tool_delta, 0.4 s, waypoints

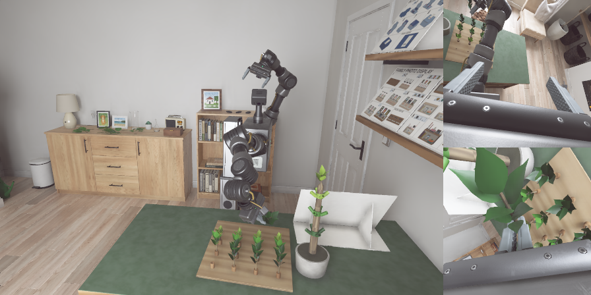R 169 582 946, 53 77 36, -46 61 -65, 5. L 179 94 1575, -48 59 -65, -88 -35 33, 110. Base. Camera 1627, 0 29 96, 100 -1 0

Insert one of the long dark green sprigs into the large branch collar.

R644462566506502503495 L500500500500500500500 B500500500
